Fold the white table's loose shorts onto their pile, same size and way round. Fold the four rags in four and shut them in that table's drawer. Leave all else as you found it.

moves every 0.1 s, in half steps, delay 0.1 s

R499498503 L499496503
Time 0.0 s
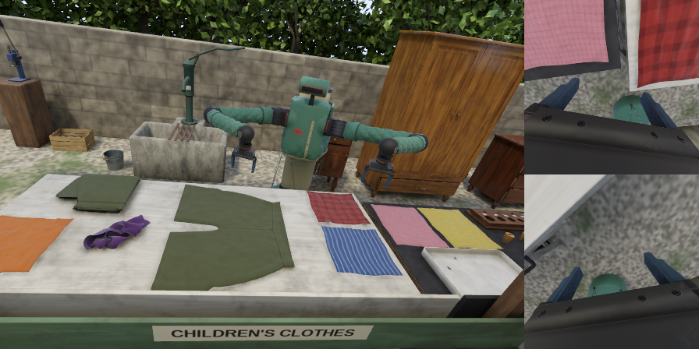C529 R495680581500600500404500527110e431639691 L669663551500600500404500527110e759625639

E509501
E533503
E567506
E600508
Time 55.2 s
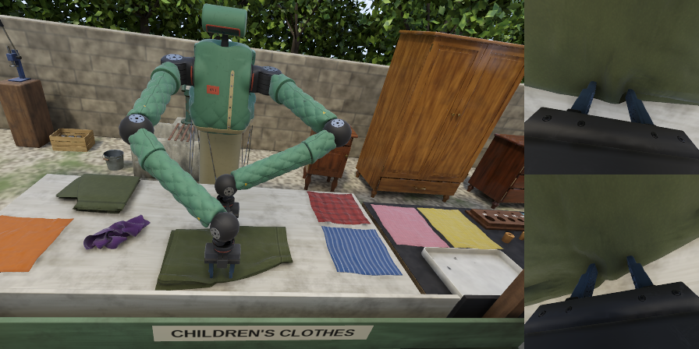C529 R491688404500600500599500510054e397595482 L485688461500600500400500490054e588584513

R496502502500500500494 L498502502500498500494
hold
L496502502500500502500
hold
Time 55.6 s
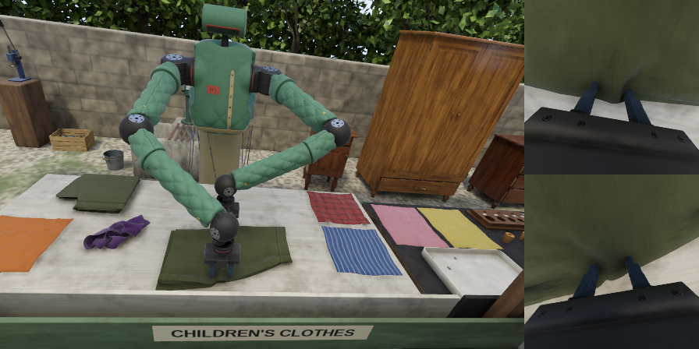C529 R491688404500600500599500510048e397595482 L485689461501600500401501490048e588584513

R498502502500500500495 L498502504500500502495
hold
L498502502500500500500
hold
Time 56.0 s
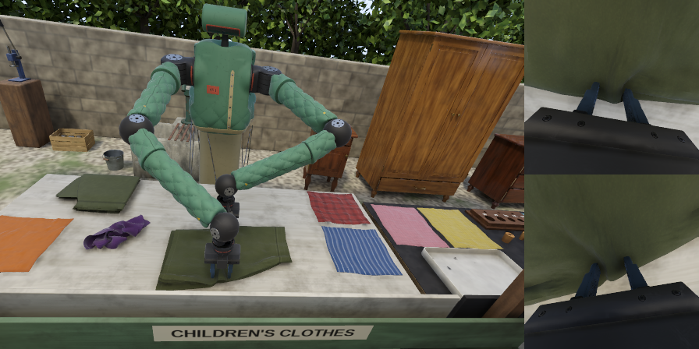C529 R491688404500600501599500510044e397595482 L485689461500600500400500490044e589584514

R498502504500500500494 L496502504500500500495
hold
hold
hold
R496502502498500500495 L498500502500500502494
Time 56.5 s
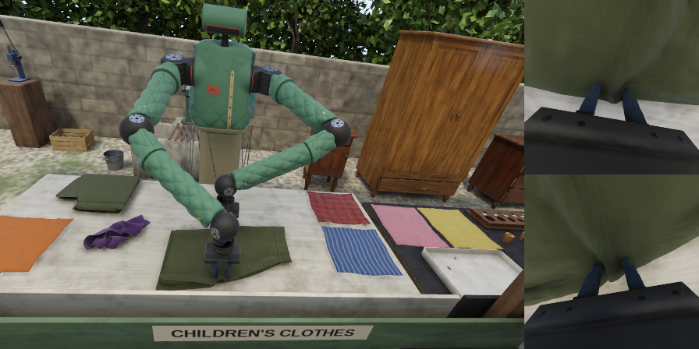C529 R491688404500600501599500510038e397595482 L485689461501600500400501490039e588584513

hold
hold
hold
R498502502500500500495 L496502502500498500495
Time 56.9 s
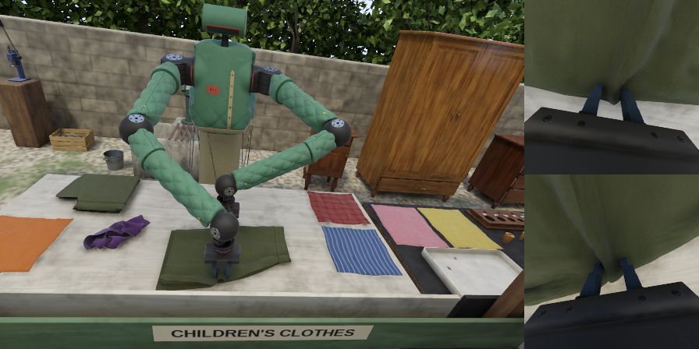C529 R491688404500600500599500510034e397594482 L485688461500600500400500490033e589584514

hold
hold
hold
R498502504500500500494 L498500504500500502494
hold
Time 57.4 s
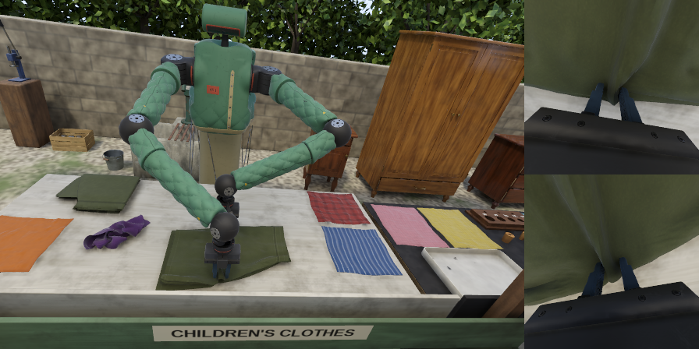C529 R491688404500600500599500510024e397594482 L485688461501600500401500489024e589584514

hold
hold
R496502502500500500495 L496502502500500500495
hold
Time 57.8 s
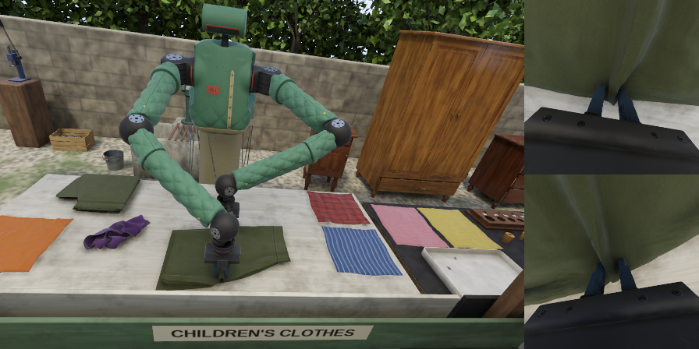C529 R491688404500600500599500510019e397594482 L485688461500600500401500490020e589584514

hold
hold
R498502504500500500494 L498502504500500500493
hold
hold
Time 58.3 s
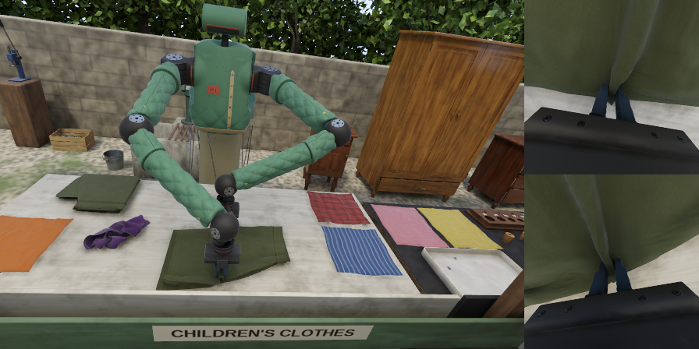C529 R491688404500600500599500510014e397595482 L485688461500600500401500490014e589584513

hold
R498502502500500500493 L498502504500500500493
R498502502500500500493 L498502504500500500493
R498502502500500500495
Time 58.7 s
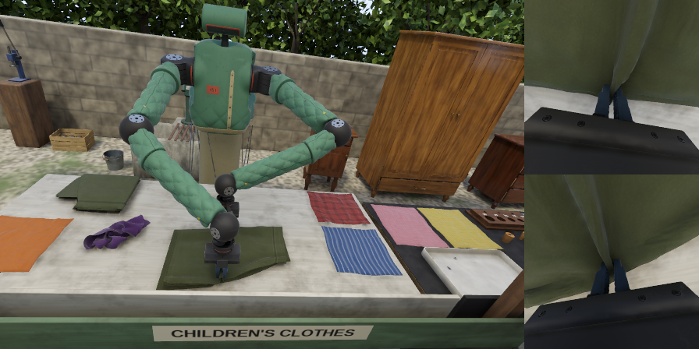C529 R491688404500600500599500510009e397595482 L484688461500600499401500489009e589584514

R498502502500500500495
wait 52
R498494502 L498494504
R498484502 L498484504
R498474502 L498474504e496492496
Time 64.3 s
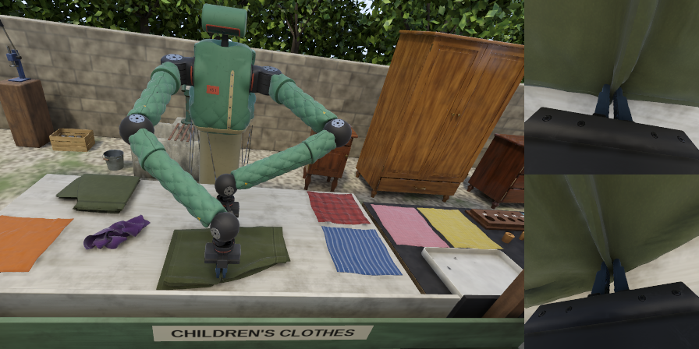C529 R491688404499600501599501510008e397594482 L485688461500600499401500489007e589584514

R498464502 L498466504e494486494
R498462504 L498464504e496490496
R498464504 L498464504e498494498
R498464502 L500464502e496490496
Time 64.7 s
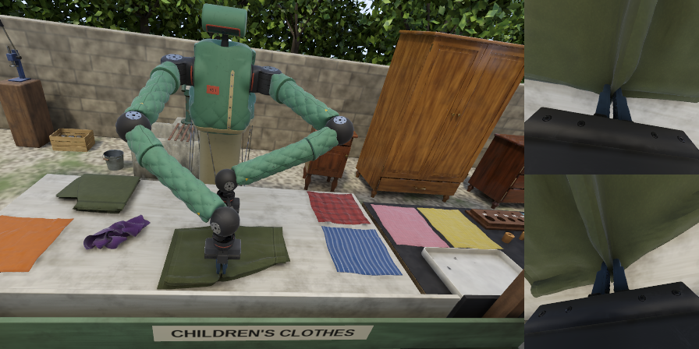C529 R491681404500600500599500510008e395590481 L484681461500600500401500489007e590579514

R498464500 L498466502
R498472502 L498474502
R498478502 L498480502
R498488502 L498488502
